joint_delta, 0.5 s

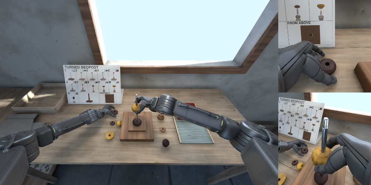R joints 57 36 -71 113 35 -55 88, 518 12 975, 0 59 -81, 100 3 3, 49, tips 12 9 105, 20 72 105, 5 72 105, -8 36 47, -19 35 42. L joints 52 41 -85 70 27 -11 100, 631 182 794, 20 -62 -76, -96 -27 -3, 43, tips 13 -1 104, 13 -77 106, 5 -36 62, -8 -34 55, -18 -32 50. Torso joints 756. Base. Head 0 42. Camera 138 0 1433, 74 0 -67, 0 -100 0

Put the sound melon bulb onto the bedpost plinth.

R399475466400386617504485t501519497i499490499m500493499r500499500l500500500 L500500500501500500500501t500500500i500500500m500500499r500500499l500500500 B500500500 E499500
